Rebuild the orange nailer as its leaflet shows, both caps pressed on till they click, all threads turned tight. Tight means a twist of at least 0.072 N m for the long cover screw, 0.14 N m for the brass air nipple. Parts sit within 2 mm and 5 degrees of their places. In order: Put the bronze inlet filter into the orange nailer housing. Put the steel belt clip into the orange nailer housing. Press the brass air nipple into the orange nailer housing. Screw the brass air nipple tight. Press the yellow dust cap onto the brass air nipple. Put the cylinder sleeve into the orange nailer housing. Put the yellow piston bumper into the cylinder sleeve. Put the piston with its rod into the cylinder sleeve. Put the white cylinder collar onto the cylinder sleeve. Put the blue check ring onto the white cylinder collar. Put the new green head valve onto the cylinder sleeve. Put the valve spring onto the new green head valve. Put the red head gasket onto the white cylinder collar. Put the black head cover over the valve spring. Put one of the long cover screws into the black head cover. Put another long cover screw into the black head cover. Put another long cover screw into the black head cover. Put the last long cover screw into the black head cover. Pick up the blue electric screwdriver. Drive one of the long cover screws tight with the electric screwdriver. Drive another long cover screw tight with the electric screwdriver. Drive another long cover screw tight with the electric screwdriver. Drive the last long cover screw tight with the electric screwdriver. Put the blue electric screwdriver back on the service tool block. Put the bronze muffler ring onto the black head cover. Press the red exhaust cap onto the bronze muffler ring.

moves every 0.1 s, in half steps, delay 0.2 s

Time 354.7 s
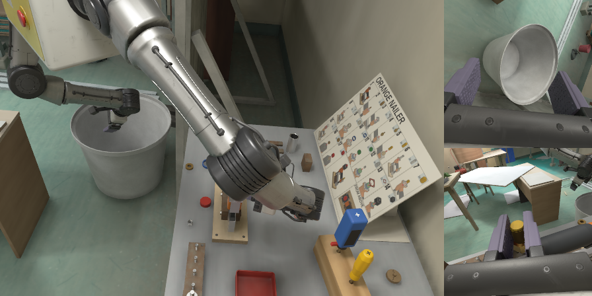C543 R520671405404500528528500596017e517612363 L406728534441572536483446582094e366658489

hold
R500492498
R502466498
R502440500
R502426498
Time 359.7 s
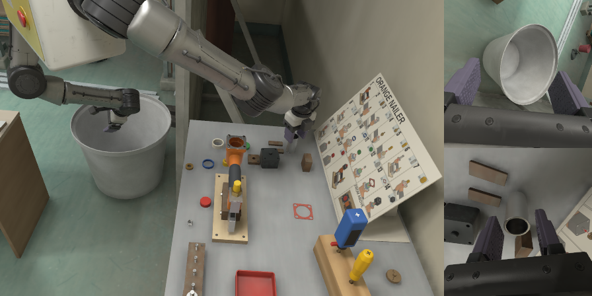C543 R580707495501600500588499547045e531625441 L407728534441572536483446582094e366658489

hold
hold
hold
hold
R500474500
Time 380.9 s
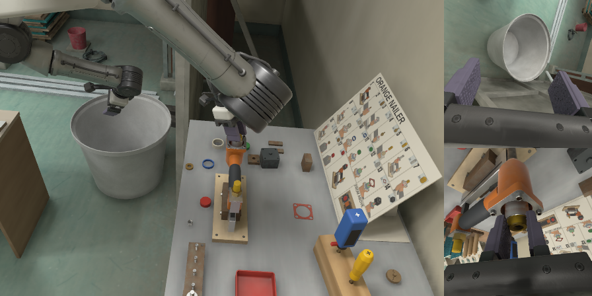C543 R524671449532593481553500585024e521592385 L418690513448572545498446584094e371621476

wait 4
R500498500
R500496500
R500496498
R500498498500498500500
R500504498
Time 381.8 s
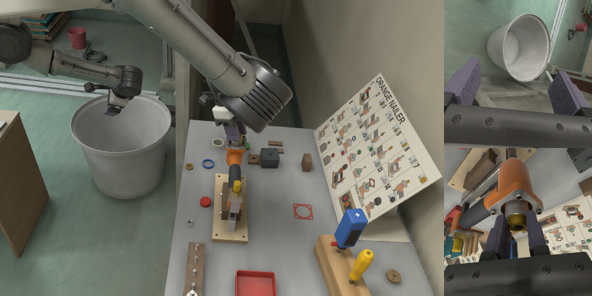C543 R524670449532593481553500585024e521592385 L418690513448572545498446584094e371621476

R500508500
R500506500
hold
hold
R502504498500500500511
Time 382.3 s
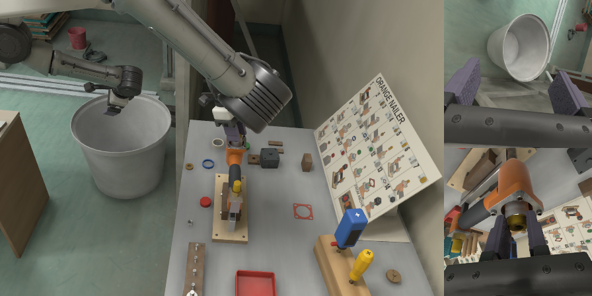C543 R524671449532593481552500586024e521592385 L418690513448572545498446584094e371621476

hold
hold
hold
hold
hold
R500492498500500500508
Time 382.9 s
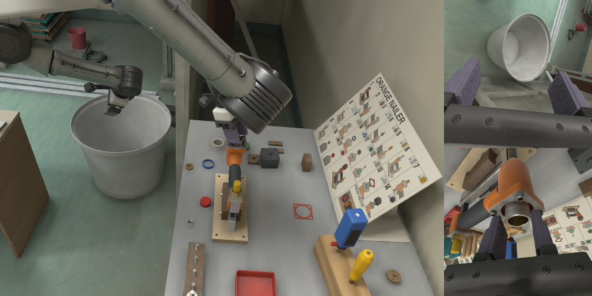C543 R525671448532593481552500586035e521592385 L418690513448572545498446584094e371621476

R497466494500498502500
R498452478502494504500
R493470442503484512500
R488492409504476518500e507458403
R486502395506472521500e500450393
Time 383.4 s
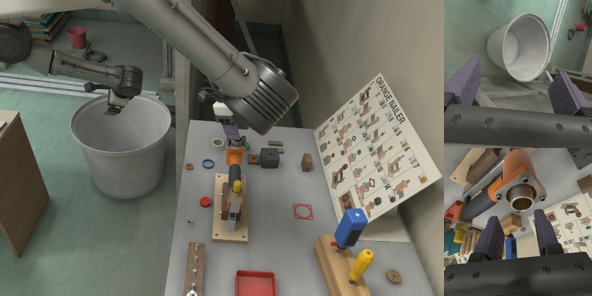C543 R524664445530594483548500587043e522589381 L418690513448572545497446584094e371621476

R486502397506470521500e492448394
R484502395506470521500e484448399
R482502395506470521500e481444406
R484504397506470521500
R484508397504472522500
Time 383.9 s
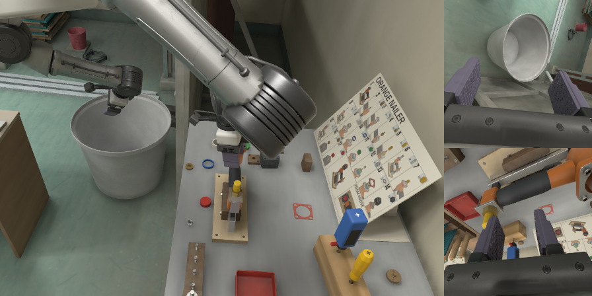C543 R520665417515599495523502597043e521576353 L418690513448572545497446584094e371621476

R480514398502472522500
R478520398501470522500
R477526400497470523500
R475532402495470523500
R473536402495472523500
